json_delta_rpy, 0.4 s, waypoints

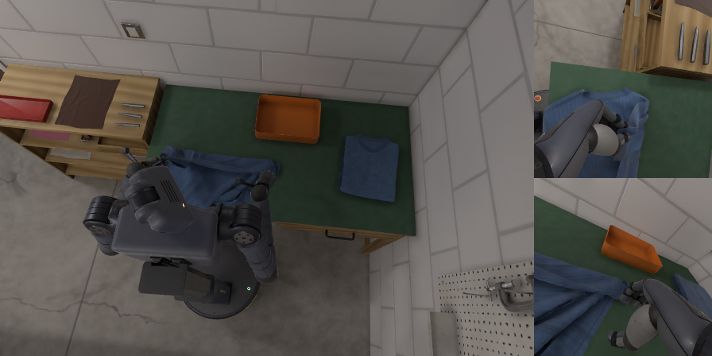R 378 -248 911, 8 13 -99, 94 -34 3, 55, tips 15 12 124, 21 82 125, 4 82 125, -12 82 121, -28 85 109. L 451 223 962, 71 -54 -45, 12 -54 83, 0, tips 17 -46 122, 23 -56 127, 4 -46 125, -13 -47 121, -27 -49 110. Base. Camera -160 -303 2361, 36 2 -93, 6 -100 0

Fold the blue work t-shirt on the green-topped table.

{"right": {"position": {"x": -15.4, "y": 36.9, "z": -25.5}, "rotation": {"roll": -6.0, "pitch": 3.8, "yaw": -4.1}, "thumb": {"thumb_x": 0.1, "thumb_y": 0.1, "thumb_z": 0.0}, "little": {"little_x": 0.1, "little_y": 0.0, "little_z": 0.0}}, "left": {"position": {"x": -0.1, "y": -0.4, "z": -0.2}, "rotation": {"roll": 0.0, "pitch": 0.0, "yaw": -0.1}, "thumb": {"thumb_x": 5.2, "thumb_y": -36.7, "thumb_z": -25.3}, "index": {"index_x": -4.6, "index_y": 33.1, "index_z": -16.4}, "middle": {"middle_x": 1.8, "middle_y": 11.6, "middle_z": -7.4}, "ring": {"ring_x": 0.0, "ring_y": -0.1, "ring_z": 0.1}}}
